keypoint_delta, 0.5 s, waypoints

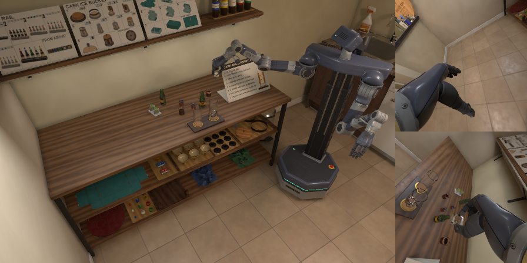R 106 999 1726, -12 96 24, -95 -4 -32, 15, tips 14 27 124, 15 69 125, 7 45 63, -10 43 56, -22 42 50. L 953 1266 1205, -3 100 3, 68 0 73, 96, tips 15 12 123, 21 -106 124, 4 -106 125, -13 -107 122, -28 -104 102. Base. Camera 1328, -2 67 74, 100 3 0

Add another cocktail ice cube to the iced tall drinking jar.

R501500503486499494513500503t501511498i501489497m500500500r500499500l500500500 L501499502500500500501499499 B547514526
